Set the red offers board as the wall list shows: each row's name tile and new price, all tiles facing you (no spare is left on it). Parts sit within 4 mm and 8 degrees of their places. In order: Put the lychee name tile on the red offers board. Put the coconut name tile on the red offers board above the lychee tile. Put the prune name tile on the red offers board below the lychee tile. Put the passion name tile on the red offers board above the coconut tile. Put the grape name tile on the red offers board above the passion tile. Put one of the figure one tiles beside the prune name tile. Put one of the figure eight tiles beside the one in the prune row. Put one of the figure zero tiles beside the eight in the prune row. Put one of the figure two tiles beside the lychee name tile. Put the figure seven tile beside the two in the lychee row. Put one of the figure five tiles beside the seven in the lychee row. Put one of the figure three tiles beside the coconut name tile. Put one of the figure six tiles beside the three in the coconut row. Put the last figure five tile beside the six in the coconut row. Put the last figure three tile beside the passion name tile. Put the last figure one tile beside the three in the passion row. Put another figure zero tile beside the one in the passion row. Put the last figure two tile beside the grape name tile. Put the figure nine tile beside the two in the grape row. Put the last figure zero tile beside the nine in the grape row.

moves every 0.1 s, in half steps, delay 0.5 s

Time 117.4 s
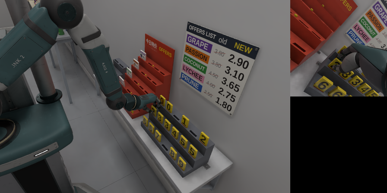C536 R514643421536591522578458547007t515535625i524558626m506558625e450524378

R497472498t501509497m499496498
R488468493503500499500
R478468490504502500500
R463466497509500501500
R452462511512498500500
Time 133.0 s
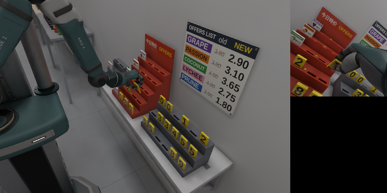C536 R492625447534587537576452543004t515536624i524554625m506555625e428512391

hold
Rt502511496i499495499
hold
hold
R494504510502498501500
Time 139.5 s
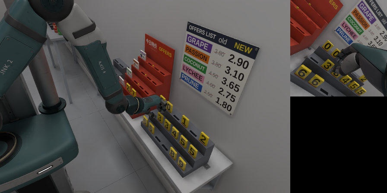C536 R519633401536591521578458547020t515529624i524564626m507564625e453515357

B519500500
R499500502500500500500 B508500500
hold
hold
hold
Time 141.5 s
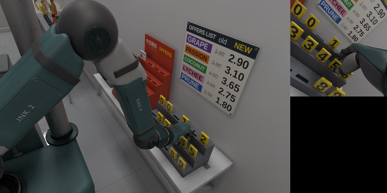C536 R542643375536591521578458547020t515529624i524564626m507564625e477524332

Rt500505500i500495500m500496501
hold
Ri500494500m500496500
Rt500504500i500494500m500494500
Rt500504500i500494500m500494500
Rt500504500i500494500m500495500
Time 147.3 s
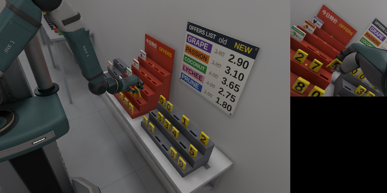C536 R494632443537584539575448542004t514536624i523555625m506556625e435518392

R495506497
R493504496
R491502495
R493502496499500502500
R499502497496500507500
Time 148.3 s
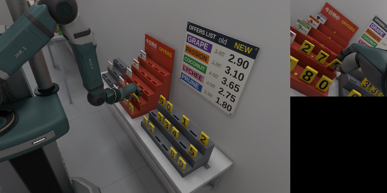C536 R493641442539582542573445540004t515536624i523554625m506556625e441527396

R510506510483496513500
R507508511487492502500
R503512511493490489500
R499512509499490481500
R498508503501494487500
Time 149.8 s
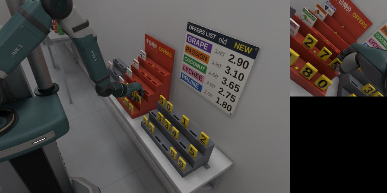C536 R496644445530592527575460553004t516536624i523556626m506555625e438523395

R498474499t500492500i500509500m500508500
R498462496t500495500i500507499
R499460490i500504500
R502470469499504497500t499500500
R509480449498508496500i500499500
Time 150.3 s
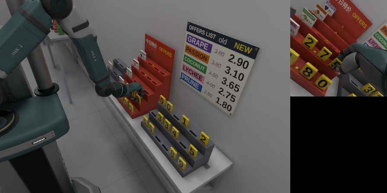C536 R496643445530592527575460553008t516534624i524558626m506557625e438523395

R526482443498510496500
R539480449499510495500
R532492456498508496500
R517504466498506496500
R506506478
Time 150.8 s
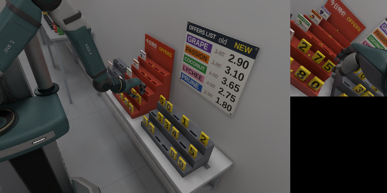C536 R496635440531591526576460551021t515529624i524565626m506564625e434517391

hold
hold
hold
B504500500
B517500500
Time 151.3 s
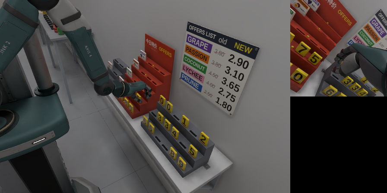C536 R502633429536591522578458547021t515529624i524564625m506564625e435515385

B533500500
B546500500
B550500500
B546500500
B533500500
B516500500
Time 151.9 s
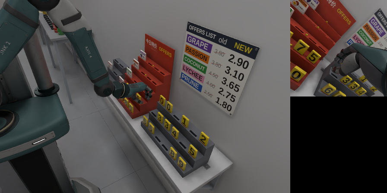C536 R504633427537591521578458547021t515529624i524564625m506564625e437515382

hold
hold
hold
hold
hold
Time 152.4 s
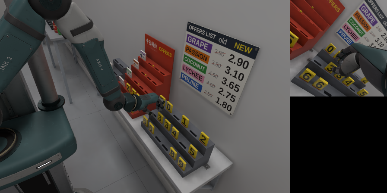C536 R516633407536591522578458547021t515529624i524564625m506564625e449515363

hold
hold
hold
R514506508
R526514515
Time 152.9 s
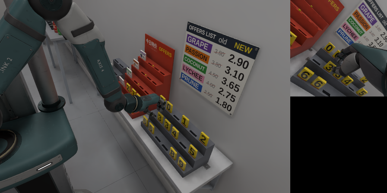C536 R516633406536591522578458547021t515529624i524564625m506564625e449515362

R526528515
R519536511
R509538505
R503534502
R500522500
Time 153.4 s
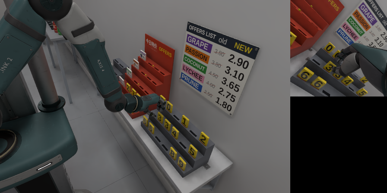C536 R517634407536591521578458547021t515529624i524564625m506564625e450516363

R500508500
hold
hold
Rt500504500i500496500m500495500
hold
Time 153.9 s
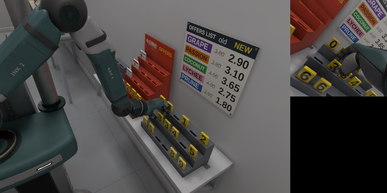C536 R521642410536591521578458547021t515529624i524564625m506564625e456523366

Rt500504500i500495500
Rt500504500i500495500m500495500
Ri500495500m500495500
Rt500503500i500495500m500495500
Ri500495500m500495500
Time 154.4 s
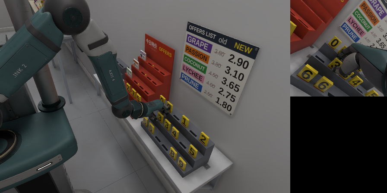C536 R521643410536591521578458547017t515530624i524563625m506562625e457524367

Rt501500500i500497500m500499500
Rt501504499i499498499m500498499
Rt501509497i499497498m500497497
Rt501512496m500496497
Rt501511497
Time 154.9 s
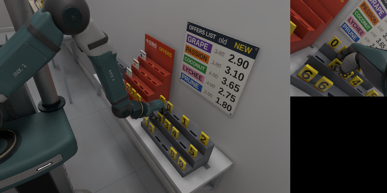C536 R521643410536591521578458547007t515534624i524556626m506556626e457524367

R500492500i499495498m500495498
R498478499
R493468496
R489464491503502499500m499495498
R489454491504502500500
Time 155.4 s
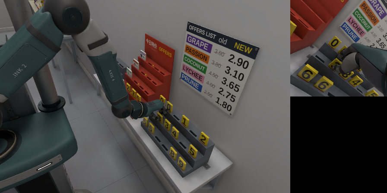C536 R521643410536591521578458547005t515536624i524555625m506555625e457524367

R491434495507504500500
R493424512509502501500
R492424542512498500500
R490432566513494501500
R491440576513492501500
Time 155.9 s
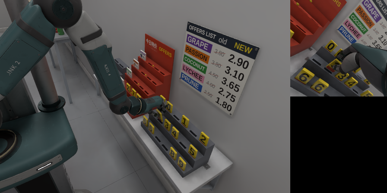C536 R520637409537590522578457546004t515535624i524555625m507554625e453520365

R493456568511492502500
R499476553507494500500
R501490533504496500500
R500498516
hold
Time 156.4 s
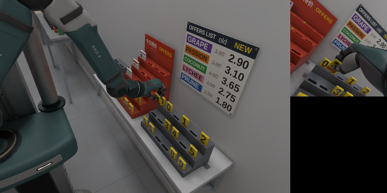C536 R517618418536588532578453543004t515535624i524555625m506554625e443510361

hold
hold
B497500500
B487500500
B472500500
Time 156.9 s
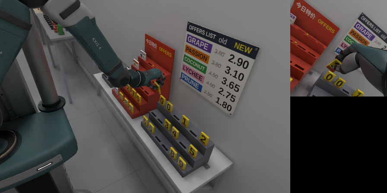C536 R517613428534587537576452543004t515535624i524555625m506554625e440509363

B458500500
B448500500
B441500500
B437500500
B438500500
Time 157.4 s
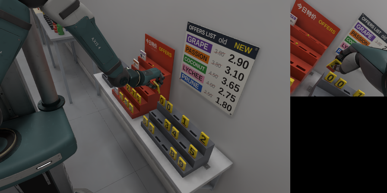C536 R516613430534586537576452543004t515535624i524555625m506554625e439509365

B442500500
B450500500
B461500500
Rt500511497i499496499m500497499 B475500500
hold
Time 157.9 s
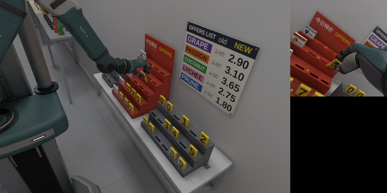C536 R500613456534587537576452543004t515535624i524555625m506554625e425509388

hold
hold
hold
hold
hold
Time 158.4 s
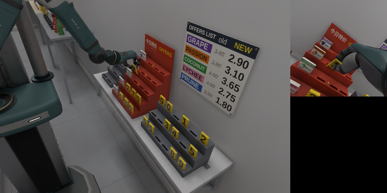C536 R489613474534587537576452543004t515536624i524555625m506555625e413509408

hold
R499510502501500498500
R499522502
R501538503502500497500
R500546504503498495500
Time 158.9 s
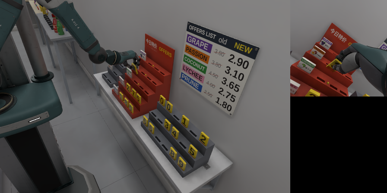C536 R490613473534587537576452543004t515536624i524555625m507555625e412509409

R499546506504498493500
R498540503
R497532501502500497500
R498522499
R497514498
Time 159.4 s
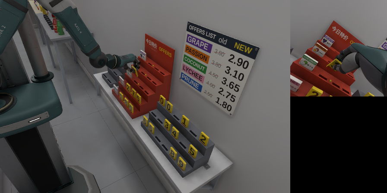C536 R490619474536585538575450543004t515536624i524555625m507555625e415512411

R495508497
R493506496
R493504496
R493502496498500499500
R493502496497500501500
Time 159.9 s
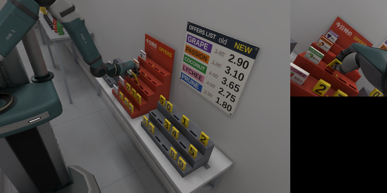C536 R490628474538583540573446542004t515536624i524555625m507555625e421519416

R498500496494500506500
R505498499493502512500
R510498499490502517500
R512498500489502519500
R511500504485502521500
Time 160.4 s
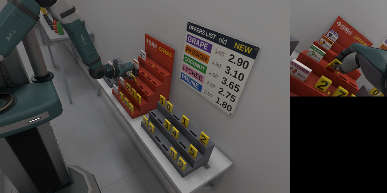C536 R488629473538584539573447543004t515536624i524555625m507555625e421520416

R512502507483500520500
R508506509488496509500
R506510510493494496500
R501512510497492485500
R500512507500490479500
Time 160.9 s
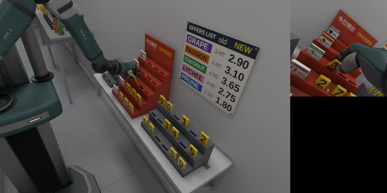C536 R489629473527591532579460546004t515536624i524555625m507555625e420517414

R500508504
R501502503501498494500
hold
hold
R499502502t500507498i499496499
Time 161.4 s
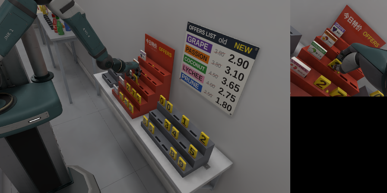C536 R491631475526593526577464552004t515536624i524555626m507555625e420518415

R497502501t500502499i500499499m500499499
Rt500499500i500501500m500501500
R498498499t500497500i500503500m500503500
R498486499t500495500i500505500m500505500
R498472499t500492500i500508500m500509500
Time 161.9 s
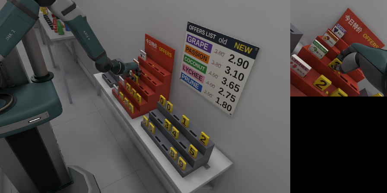C536 R491632476530592527575460553004t515536624i524556626m507555625e421519416

R498460499t500495500i500506500m500507500
R496458495t500498500
R488472477
R476490454498504499500
R468518435499504497500i500499500
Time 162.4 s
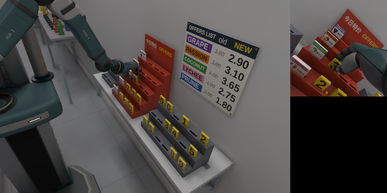C536 R491630475530592527575460553012t515532624i524560626m507559625e420518416

R463540428499506497500
R464556426499506497500
R469562426498508496500
R475562435498508496500
R483558446498506499500
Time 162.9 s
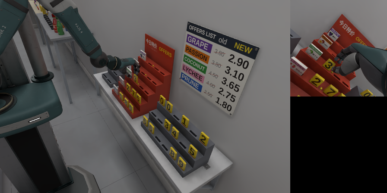C536 R487624469531591526575460552021t515529624i524565626m507565625e415512411

R491546460498506499500
R497534473
R501518487
R500506496
R500500500500500500500
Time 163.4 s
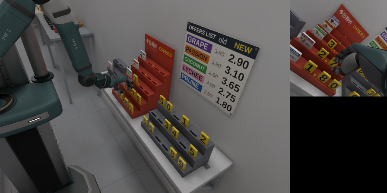C536 R479639451535591523577458548020t515529624i524564626m507565625e422516410

hold
hold
B504500500
B515500500
B530500500
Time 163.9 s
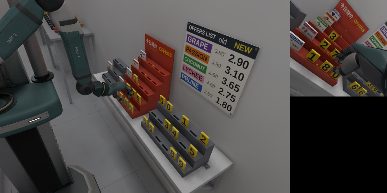C536 R479645446536591522578458547020t515529624i524564626m507565625e427522411

B544500500
B554500500
B558500500
B557500500
B550500499
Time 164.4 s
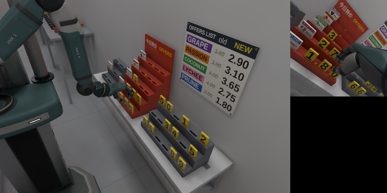C536 R481645443536591521578458547020t515529624i524564626m507565625e428522409

B538500500
B523500500
hold
hold
hold
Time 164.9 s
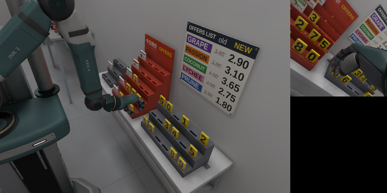C536 R496645419536591522578458546020t515529624i524564626m507565625e442522386

hold
hold
hold
hold
R513506510
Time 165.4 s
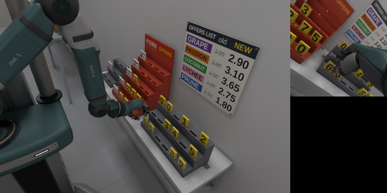C536 R500645412536591522578458547020t515529624i524564626m507565625e448522377

R525514517
R525526517
R516536512
R508538507
R503536502
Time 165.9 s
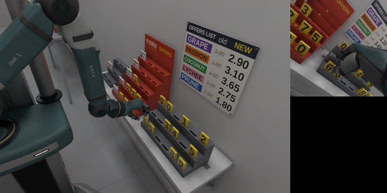C536 R500645412536591522578458547020t515529624i524564626m507565625e448522377

R500522500
hold
hold
hold
hold
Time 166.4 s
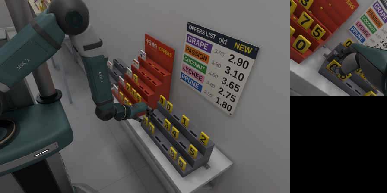C536 R504653415536591522578458547020t515529624i524564626m507565625e453529380

Rt500505500i500493500m500495500
hold
Ri500493499m500495500
Rt500504500i500493499m500494500
Rt499504500i500494500m500495500
Rt500499500i500498500m500494500
Ri499500500m500494500
Rt500504499i499496499m500499499
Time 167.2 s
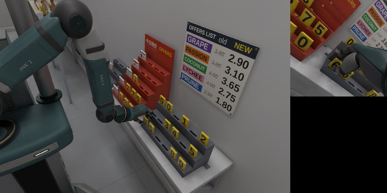C536 R505654415536591522578458547013t516532624i524560626m507562625e454531381

Rt500509498i499495499m499499499
Rt501513497i499493498m499498498
R500492500t501513496i498493497m499496497
R498480499
R495468497m500496498
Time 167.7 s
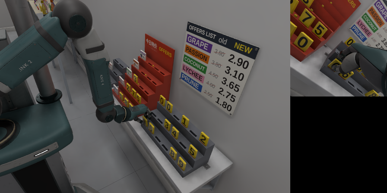C536 R504654415536591522578458547007t515533625i524555626m507554626e454531381

R490462494
R488452493503502499500
R491434495507502500500
R498418511509502501500
R505412535509498501500
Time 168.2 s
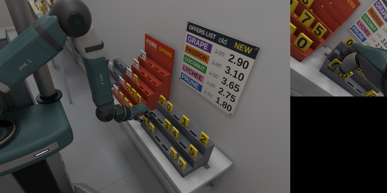C536 R504653415536591522578458547004t515535624i524554626m506555625e453530380

R511414557509496501500
R520420569509494501500
R525426572509494501500
R526436571511496502500
R524450562509496501500
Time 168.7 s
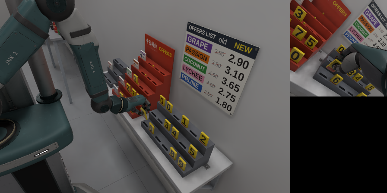C536 R503638415537590525578456544004t515535624i523553626m506555625e444518375

R521470547507498500500
R515486530
R506496513
hold
hold
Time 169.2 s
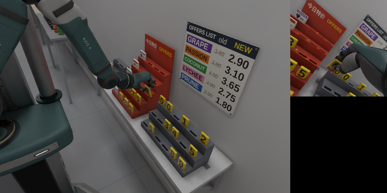C536 R507618432534588534577453543004t515535624i523553626m506555625e434509373

R500500500500500500500 B499500500
R500500500 B490500500
B476500500
B460500500
B451500500
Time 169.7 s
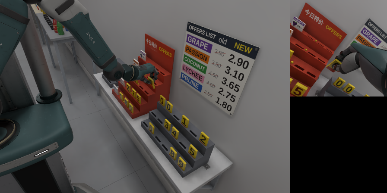C536 R511613439534586537576452543004t515535624i523553626m506555625e433509374

B451500500
B460500500
B474500500
hold
hold
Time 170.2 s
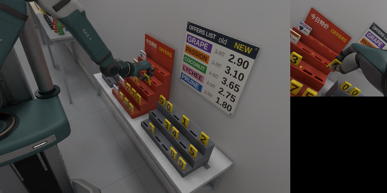C536 R505613449534587537576452543004t515535624i523553626m506555625e429509382

hold
hold
hold
hold
hold
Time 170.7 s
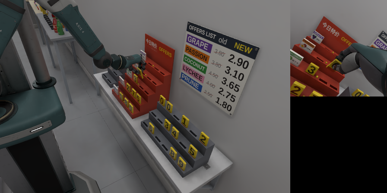C536 R497613462534587537576452543004t515535624i523553626m506555625e420509397

R500510500
R501522498503500499500
R502536497504502498500
R502546497505502496500
R502546497505502496500
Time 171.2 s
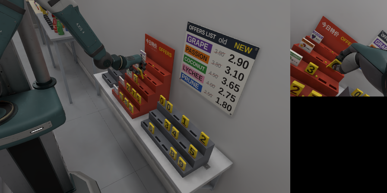C536 R497613461534587537576452543004t515535624i523553626m506555625e420509397

R501542498505502496500
R501530498
R498520499
R497514498
R495510497
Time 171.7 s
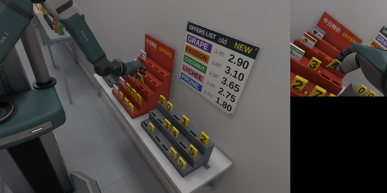C536 R498621461536585539576449541004t515535624i523553626m506555625e424514400

R493506496
R491504495
R491502495500500500500
R493502496499500502500
R499500497496500507500
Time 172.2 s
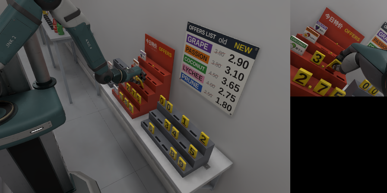C536 R498628461537584540575447540004t515535624i523553626m506555625e429519403

R505498499493502512500
R510498499490502517500
R511498502489502519500
R511502504485502521500
R512504507483500520500
